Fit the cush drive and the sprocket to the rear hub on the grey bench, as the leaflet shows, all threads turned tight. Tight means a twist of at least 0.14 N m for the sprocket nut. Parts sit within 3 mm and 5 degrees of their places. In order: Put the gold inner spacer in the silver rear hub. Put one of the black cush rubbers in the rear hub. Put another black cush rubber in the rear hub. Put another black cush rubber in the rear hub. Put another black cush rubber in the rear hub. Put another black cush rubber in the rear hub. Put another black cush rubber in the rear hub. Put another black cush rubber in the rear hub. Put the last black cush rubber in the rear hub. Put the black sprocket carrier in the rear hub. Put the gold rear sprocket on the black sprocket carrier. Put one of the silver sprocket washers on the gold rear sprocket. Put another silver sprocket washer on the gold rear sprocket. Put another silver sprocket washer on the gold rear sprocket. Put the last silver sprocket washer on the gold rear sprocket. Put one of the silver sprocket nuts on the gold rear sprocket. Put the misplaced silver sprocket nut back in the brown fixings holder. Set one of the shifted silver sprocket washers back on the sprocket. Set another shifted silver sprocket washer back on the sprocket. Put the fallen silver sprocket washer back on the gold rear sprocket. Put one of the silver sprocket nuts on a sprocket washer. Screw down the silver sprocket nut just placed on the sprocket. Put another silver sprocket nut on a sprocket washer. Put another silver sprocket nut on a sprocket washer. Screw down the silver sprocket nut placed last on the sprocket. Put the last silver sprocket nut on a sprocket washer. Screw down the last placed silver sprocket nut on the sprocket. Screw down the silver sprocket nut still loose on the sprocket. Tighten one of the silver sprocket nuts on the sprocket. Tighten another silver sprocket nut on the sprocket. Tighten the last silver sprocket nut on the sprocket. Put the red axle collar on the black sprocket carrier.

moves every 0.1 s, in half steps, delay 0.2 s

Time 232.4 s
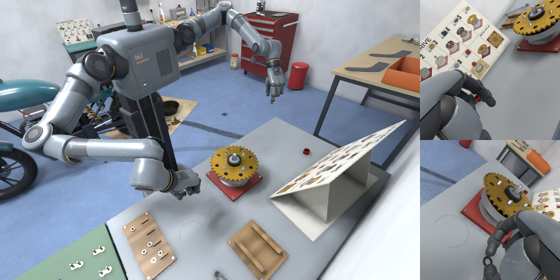C541 R471644347500600500575500566003t517532607i525558609m506544565r487541558e371592356 L563622464500600500480500598036t517490624i527418625m506456575r487460567e509546556

R574472559500464500500e592496494
R574474559500464500500
R574474561500464500500
R574476561500464500500
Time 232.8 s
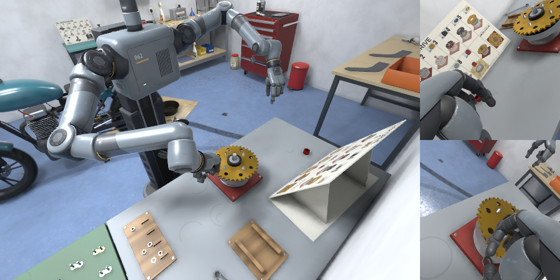C541 R487638360500600499554501584003t517532607i525558609m506544565r487541558e390593354 L563622464500600500480500598036t517490624i527418625m506456575r487460567e509546556

R574480559500466500500
R574486561500466500500
R575494563500464500500
R571504558500466500500
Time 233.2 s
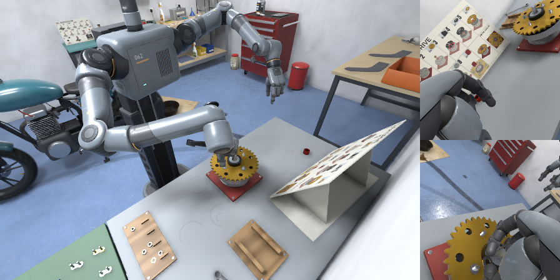C541 R503633373499600500529501596003t517531607i525558609m506544565r487541558e413591358 L563622464500600500480500598036t517490624i527418625m506456575r487460567e509546556

R566518553499468498500
R548530539499476498500
R524538521500488500500
R507530504
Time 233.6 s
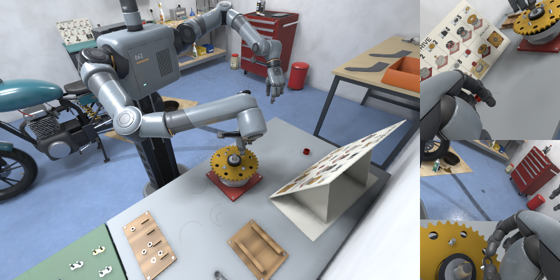C541 R519634386499600500503500600003t517532607i525558609m506544565r487541558e435587369 L563622464500600500480500598036t517490624i527418625m506456575r487460567e509546556

R499514498499500498500
hold
hold
hold
